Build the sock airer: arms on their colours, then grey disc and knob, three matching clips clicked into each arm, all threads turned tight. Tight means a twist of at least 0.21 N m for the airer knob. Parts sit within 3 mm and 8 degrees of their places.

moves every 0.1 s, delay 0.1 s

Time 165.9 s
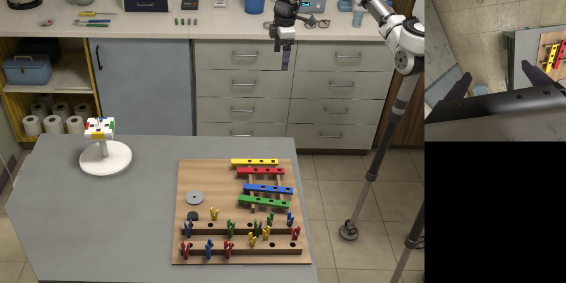C539 R560692589499600501510501401110e630648647

B524453539
B525453540
B525453541
B525452541
B525452540
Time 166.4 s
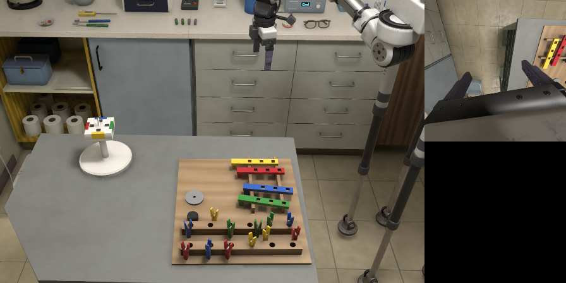C539 R544692589499600500524501403110e605648656

B525452540
B524452540
B524453540
B524453539
B524454539
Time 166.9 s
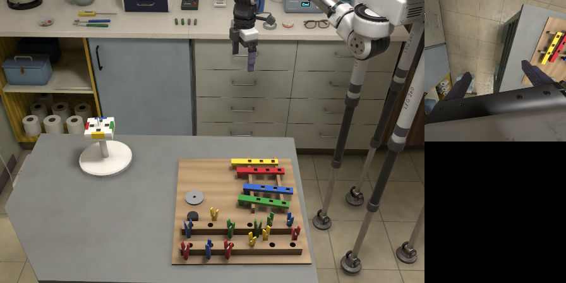C539 R528692586499600500538501407110e579648661

B523455538
B523456537
B522457536
B521459535
B520460534
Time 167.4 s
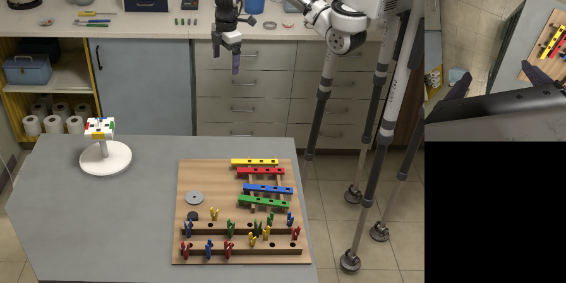C539 R514692581499600500550501413110e554648662

B520462532
B519463531
B518465529
B516467528
B515469526
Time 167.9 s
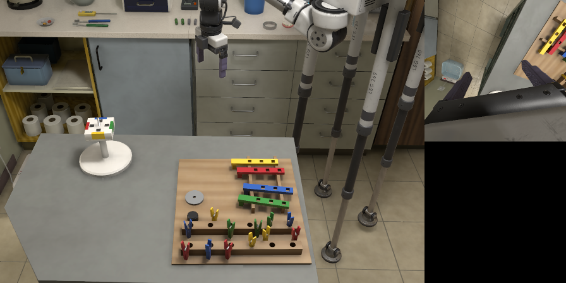C539 R503692575499600500559501419110e533648660

B514471524
B514473522
B512476520
B511478518
B509481516
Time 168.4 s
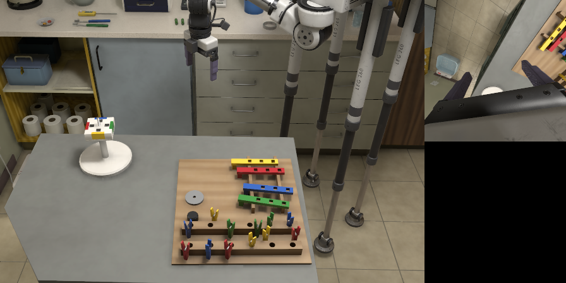C539 R495692571499600500565500424110e518648657

B508483514
B507486512
B506488510
B504491508
B503494505
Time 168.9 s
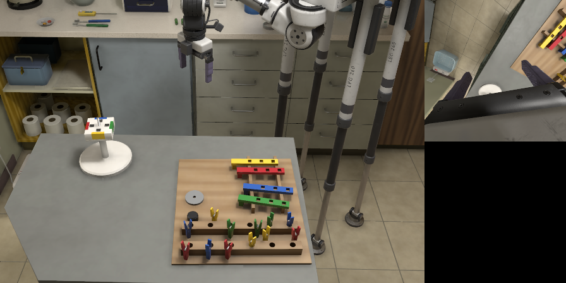C539 R491692568499600500569501427110e509648655

hold
hold
hold
hold
hold
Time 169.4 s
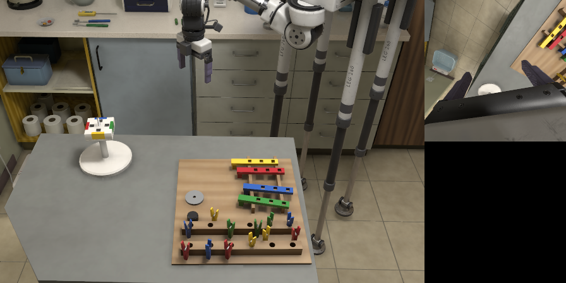C539 R491692567499600500569501428110e508648655

hold
B501499501
B503495504
B507489508
B512483513
B516477517
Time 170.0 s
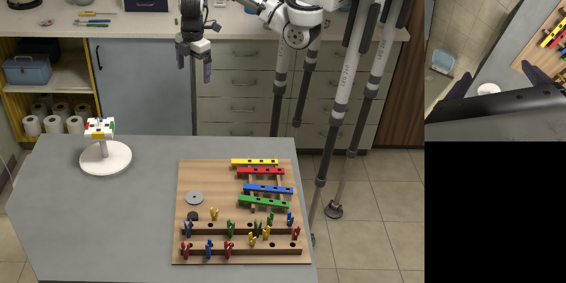C539 R489692566499600500570501429110e506648654

B520472520
B523468524
B526464527
B528461529
B530459531
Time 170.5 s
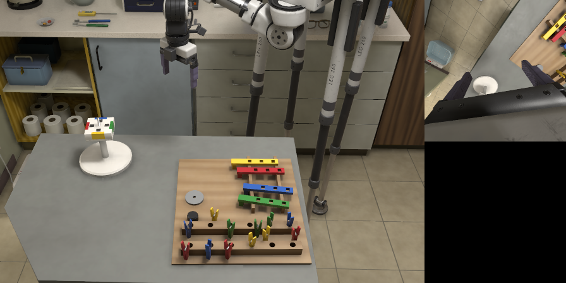C539 R477692558499600500576501435110e489648648

B531457532
B532456533
B531456533
B531458533
B530459531
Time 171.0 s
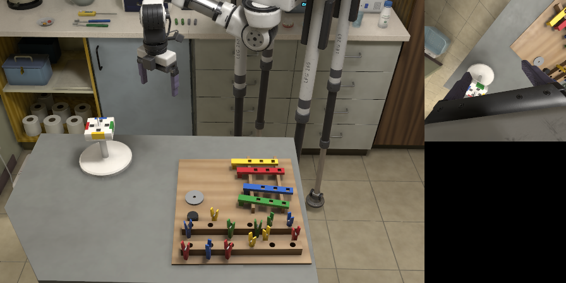C539 R463692546499600500583500444110e464648636

B528461529
B525464527
B523468524
B520473521
B516478517
